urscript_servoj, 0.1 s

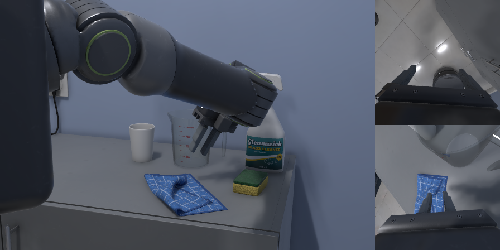R joints 16 67 54 90 -86 -28, 470 -638 89, 28 36 -89, 3 -93 -37, 27. L joints 46 10 65 12 -110 7, 640 234 55, 0 0 -100, 0 -100 0, 110. Torso joints 754. Camera -566 -14 461, 84 -48 -25, -49 -87 1
servoj([0.2829, 1.1780, 0.9431, 1.5705, -1.5053, -0.4932]) # right
rq_move(191) # right
servoj([0.8079, 0.1821, 1.1336, 0.2163, -1.9209, 0.1268]) # left
rq_move(0) # left
set_torso([0.754])

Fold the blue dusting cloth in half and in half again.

servoj([0.1265, 1.2784, 1.2451, 1.5218, -1.5302, -0.2807]) # right
servoj([0.8092, 0.1824, 1.1305, 0.2162, -1.9189, 0.1262]) # left
